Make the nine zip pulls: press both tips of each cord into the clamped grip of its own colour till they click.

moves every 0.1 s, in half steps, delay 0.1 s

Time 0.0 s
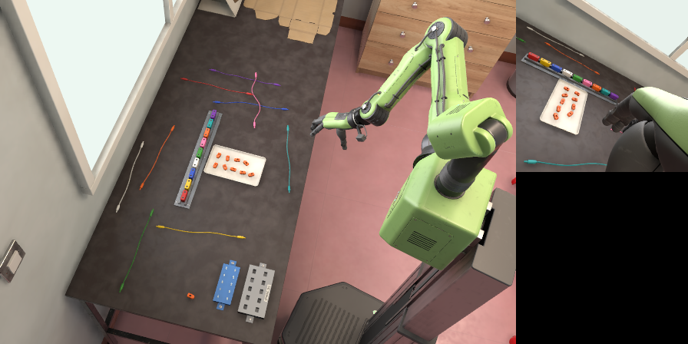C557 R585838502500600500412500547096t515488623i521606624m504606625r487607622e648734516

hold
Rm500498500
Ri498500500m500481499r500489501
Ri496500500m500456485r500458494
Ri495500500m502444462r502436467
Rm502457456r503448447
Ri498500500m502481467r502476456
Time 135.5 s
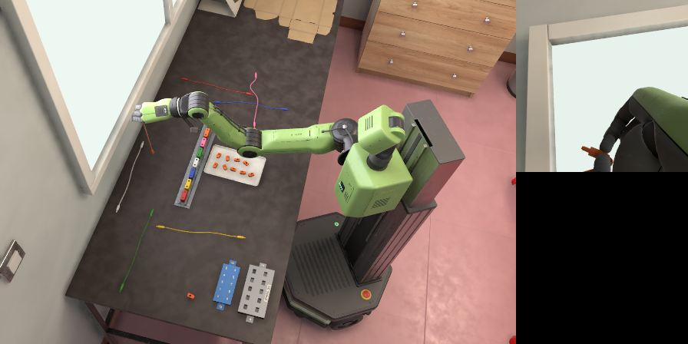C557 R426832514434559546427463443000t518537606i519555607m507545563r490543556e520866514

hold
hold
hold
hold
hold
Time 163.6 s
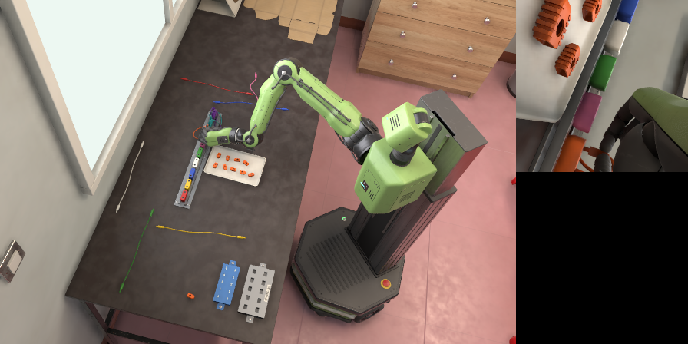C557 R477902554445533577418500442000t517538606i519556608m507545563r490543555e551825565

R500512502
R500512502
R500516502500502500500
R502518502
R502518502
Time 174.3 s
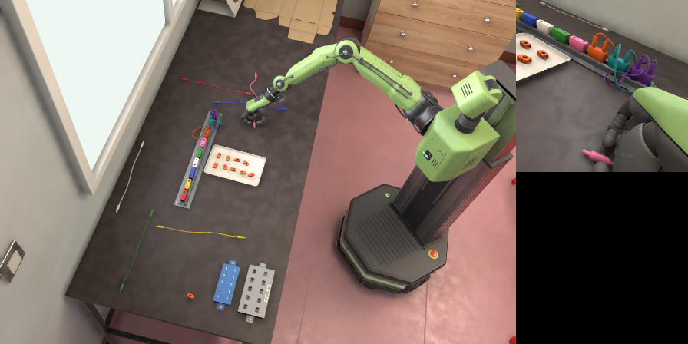C557 R527917575500595469400500498009t517530607i518564608m506543574r490540566e609828598

R500506500t501504498i501496498
Rt500500501i500500501m500500501
Rt500502500i500497499m500500499
Rt500506498i501493497m500500497r500500497
Rt501511495i502488494
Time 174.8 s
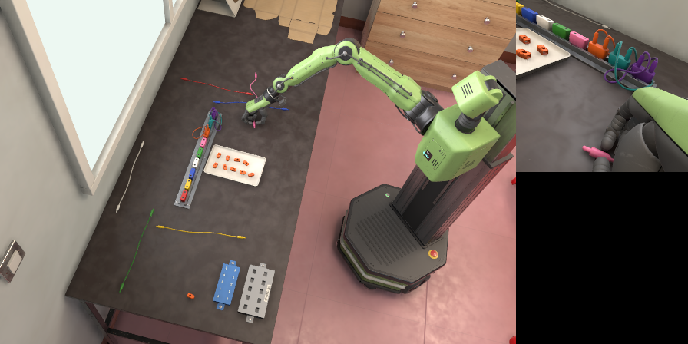C557 R527918575500596471400500498003t518534605i519560607m506543574r490540566e609828597

Rt501512494i502488494m500500497r500500497
Rt501509496i502491496m500500497r500500497
Rt500505499i501495499m500500497
Rt500503499i501496499m500500497r500500497
Rt500504498i500495497m500500497r500501497
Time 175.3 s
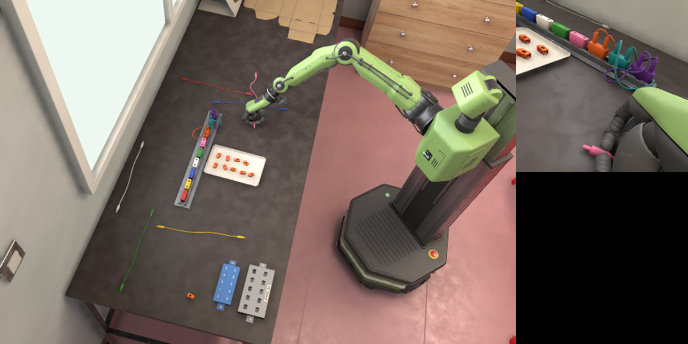C557 R527918575500596471400500498000t518538605i520556606m506543568r490540561e609828597

R500500498t501506497i501493496m500500497
R502492500496500500500t501508496i501492495m500500497r500501498
R502480500490500501500t501507497i501493496r500501498
R500468502488498501500t500503499i500496498m500501498
R496460502490494505500r500501499
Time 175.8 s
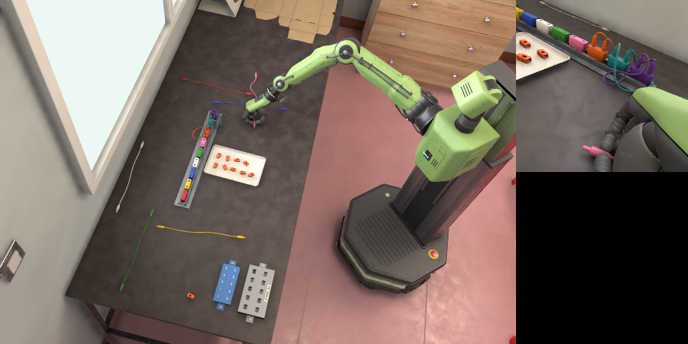C557 R527916575500595468400499498000t518537605i519556606m506543564r490541557e610828599

R491454507497488512500r500501499
R487450509502484522500t500505498i501494497m500501499
R485444512505482526500
R483440514507480527500
R481438514509480529500
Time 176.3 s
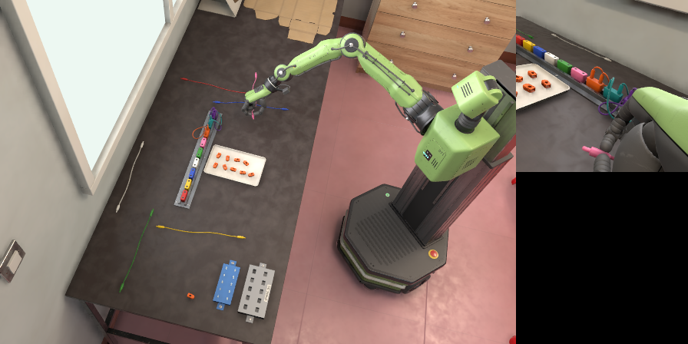C557 R524904577491593465402485486000t518537605i519556607m506545562r490543556e615828605

R481438514509482529500
R481436514511484531500
R482438516513484531500
R480438516515488531500
R478440518517490528500
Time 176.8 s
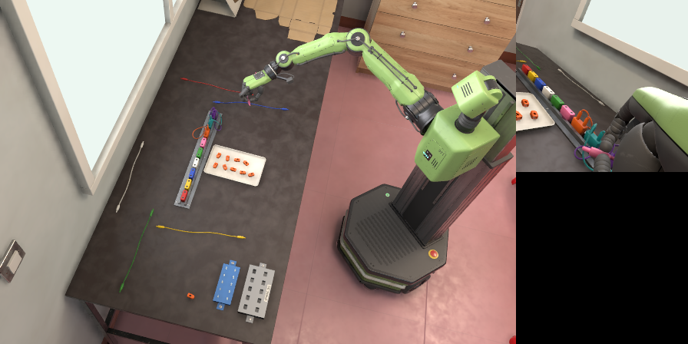C557 R518887582470591472413462467000t518537605i519556607m506545562r490543556e620829610

R478440520519494528500
R476442521521496530500
R476444523523500528500
R476446523525502526500t500506498i501494497r500501500
R476446525525504526500t500505498
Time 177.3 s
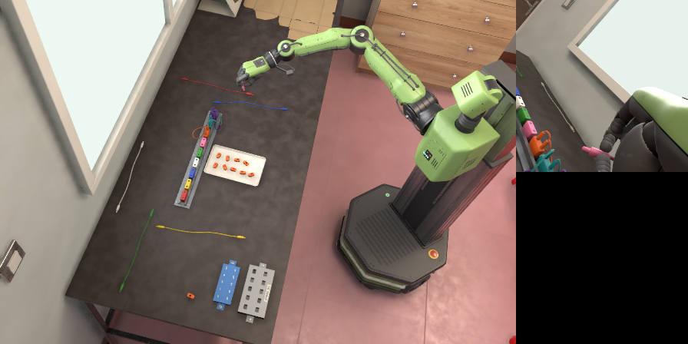C557 R511871588448584487428448454000t518537605i519556607m506545562r490543556e623827612

R476448525527506525500
R478452524526510521500
R478452522526512519500
R478454520528514519500
R480454520530514517500
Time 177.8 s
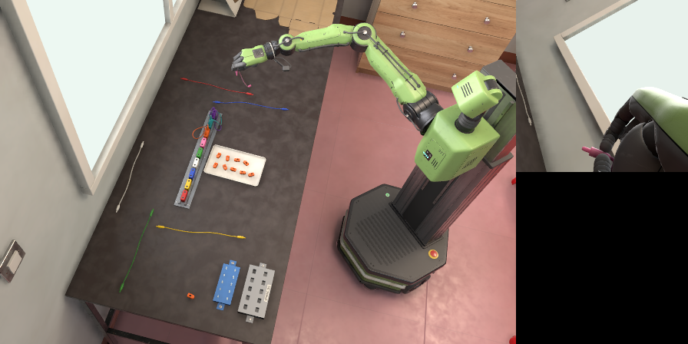C557 R504856596431572510436446446000t518537606i519556607m506545562r490544556e623823611

R480456520530516515500
R480456520530518515500
R482460516529518513500
R481460514529518513500
R479460512529518513500
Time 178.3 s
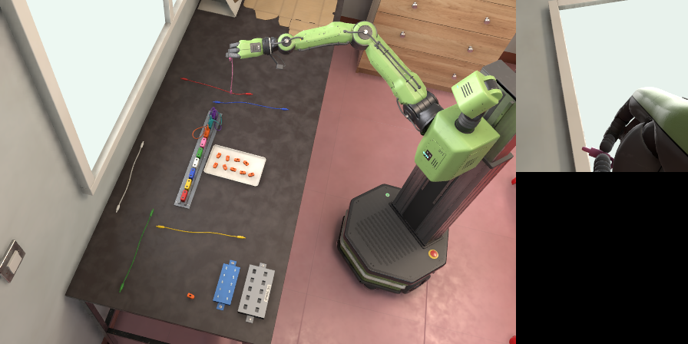C557 R498844602425554539435452441000t518537606i519556607m506545562r490544556e621816606

R477462512527518511500
R479466508525518511500
R481470506525516511500
R484476504521512510500
R486480503517510506500
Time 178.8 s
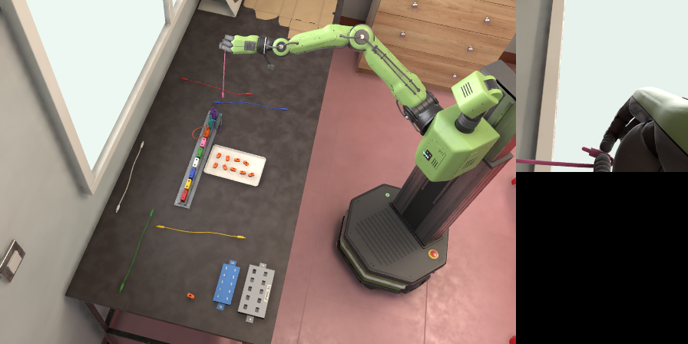C557 R492834606429533562430460441000t518537606i519556607m506545562r490544556e615811596

R492490503509506505500
R498496500
R502498500500500500500
hold
hold
